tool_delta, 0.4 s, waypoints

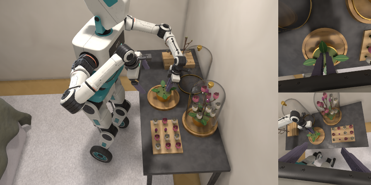R 17 890 867, 33 90 28, -16 34 -93, 128. L 178 1238 1112, -23 97 -1, 4 0 -100, 9. Base. Camera 1336, -1 75 66, 100 1 0

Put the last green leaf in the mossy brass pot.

R500500500 L502500509500500500499 B500500500
